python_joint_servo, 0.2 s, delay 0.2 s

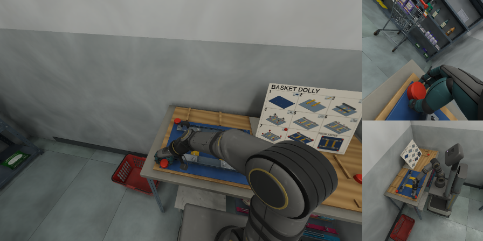R joints -18 12 19 124 57 32 -100, 309 310 912, 0 4 -100, 0 100 4, 34, tips 14 15 104, 20 63 105, 3 60 105. Torso joints 520. Base. Head 11 45. Camera 19 175 1495, 69 14 -71, 19 -98 0
arm.servo_j([-0.320, 0.201, 0.339, 2.169, 0.998, 0.566, -1.744])
arm.gripper.move(0.034)
arm.move_thumb(0.014, 0.015, 0.104)
arm.move_index(0.020, 0.063, 0.105)
arm.move_middle(0.003, 0.060, 0.105)
torso.move(0.520)
base.move(0.000, 0.000, 0.000)
head.move(0.194, 0.786)

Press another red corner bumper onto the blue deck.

arm.servo_j([-0.336, 0.042, 0.318, 2.216, 0.938, 0.531, -1.473])
arm.gripper.move(0.055)
arm.move_thumb(0.013, 0.005, 0.104)
arm.move_index(0.020, 0.071, 0.105)
arm.move_middle(0.005, 0.071, 0.105)
